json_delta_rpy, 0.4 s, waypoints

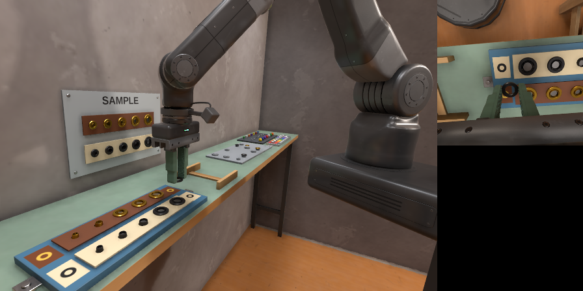R 249 477 62, 1 -1 -100, -53 85 -1, 26. Base. Camera -217 654 244, 83 -51 -22, -51 -86 5

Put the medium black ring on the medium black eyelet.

{"arm": {"position": {"x": -75.3, "y": 79.5, "z": -4.3}, "rotation": {"roll": 0.3, "pitch": 0.3, "yaw": 0.0}, "grip": 0.00}, "base": {"forward": 0.0, "left": 0.1, "turn_left": 0.0}}
